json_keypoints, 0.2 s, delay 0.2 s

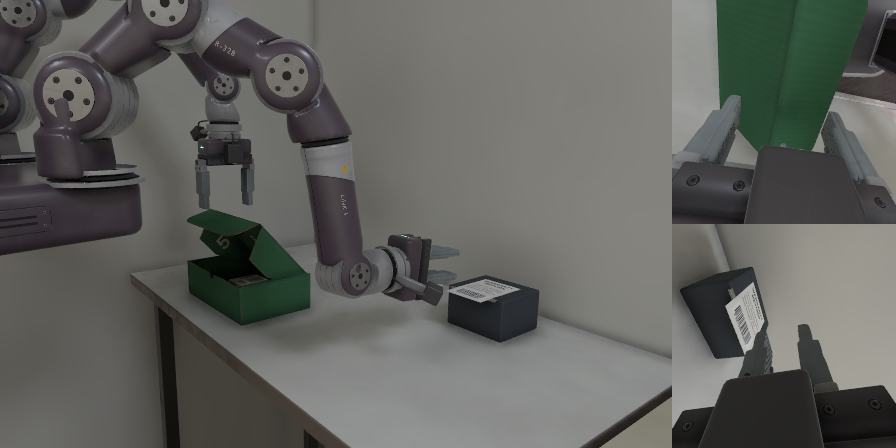R 519 -454 140, 98 -14 -11, 11 -3 99, 29. L 388 -20 213, -1 0 -100, -99 15 1, 84. Base. Camera -230 -904 375, 71 67 -19, 69 -73 0
{"right": {"points": [400.6, -437.2, 152.6, 516.0, -453.9, 115.3, 521.2, -455.1, 163.9]}, "left": {"points": [388.5, -21.0, 333.2, 336.1, -12.6, 213.6, 438.9, -28.3, 212.8]}, "base": [0.0, 0.0, 0.000]}

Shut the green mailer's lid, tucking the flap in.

{"right": {"points": [400.6, -437.4, 152.4, 516.0, -454.0, 115.1, 521.2, -455.3, 163.7]}, "left": {"points": [386.7, -22.4, 291.9, 335.8, -13.7, 172.3, 435.5, -29.7, 171.4]}}
